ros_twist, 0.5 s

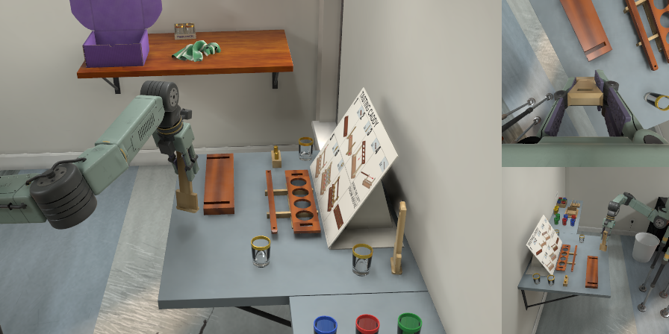R 645 337 178, 7 32 -95, 98 -22 0, 31. Base. Camera 1102 -940 942, -19 85 -49, 98 20 -2

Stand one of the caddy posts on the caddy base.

twist: {linear: {x: -0.043, y: 0.106, z: -0.048}, angular: {x: 0.00, y: -0.01, z: 0.69}}
gripper: {position: 0.022}
cmd_vel: {linear: {x: 0.000, y: 0.000}, angular: {z: 0.000}}
